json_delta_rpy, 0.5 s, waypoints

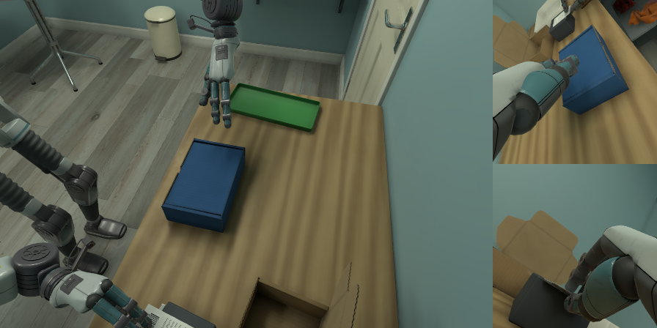R 686 -396 880, 83 -25 -50, 49 -10 87, 2, tips 21 47 154, 30 71 155, 6 70 155. L 707 211 946, 17 3 -98, -17 99 0, 35, tips 72 -128 92, 37 -177 120, 6 -190 126. Base. Camera 915 -472 1529, -14 61 -78, 97 22 0

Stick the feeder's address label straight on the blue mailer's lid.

{"right": {"position": {"x": 0.3, "y": -0.6, "z": 12.1}, "rotation": {"roll": 0.1, "pitch": 0.0, "yaw": 0.0}, "grip": 0.00, "thumb": {"thumb_x": 1.1, "thumb_y": 10.9, "thumb_z": -4.5}, "index": {"index_x": -1.0, "index_y": -9.0, "index_z": -3.0}, "middle": {"middle_x": 0.0, "middle_y": -5.0, "middle_z": -3.0}}, "left": {"position": {"x": 0.2, "y": -0.1, "z": -0.7}, "grip": 0.30, "thumb": {"thumb_x": 0.0, "thumb_y": 0.0, "thumb_z": 0.1}, "index": {"index_x": -0.3, "index_y": 0.9, "index_z": 0.8}, "middle": {"middle_x": 0.2, "middle_y": -0.9, "middle_z": -0.6}}, "base": {"forward": 0.1, "left": 0.0, "turn_left": 0.0}}
